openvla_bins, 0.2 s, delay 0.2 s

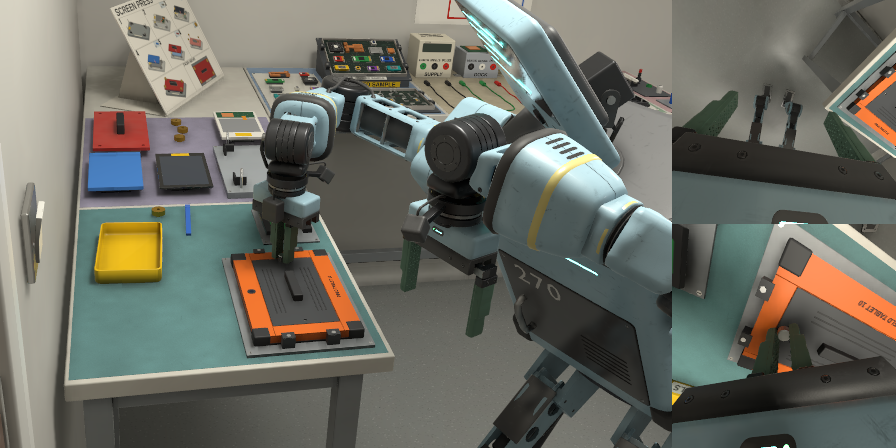R -93 51 1408, -8 90 44, 81 32 -50, 15. L 131 99 1006, -8 89 44, -60 -40 70, 110. Base. Camera 713, 8 -89 -44

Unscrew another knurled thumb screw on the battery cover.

128 128 128 126 147 137 23 128 128 128 128 128 128 255 128 128 128
